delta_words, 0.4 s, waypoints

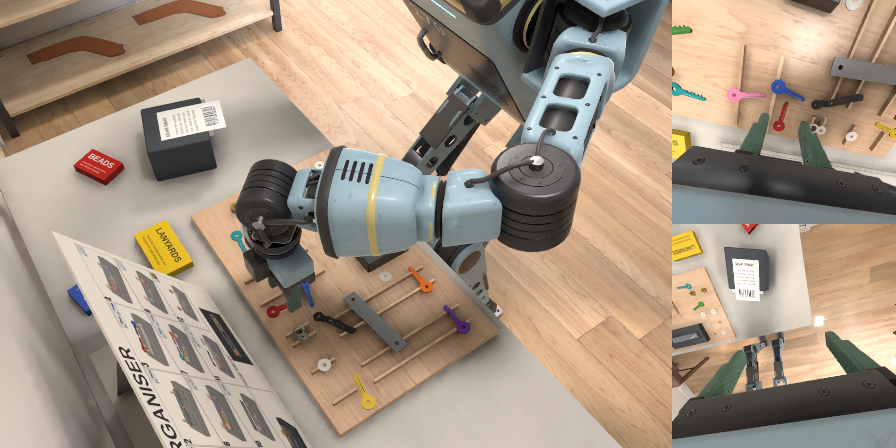R -233 521 1019, 0 100 0, -55 0 84, 110. L -98 806 528, 0 100 0, 57 0 -82, 42. Base. Camera 860, -2 78 63, 100 3 0

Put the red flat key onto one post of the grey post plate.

R right 0 L down 3 cw 3 close 26 B500500500
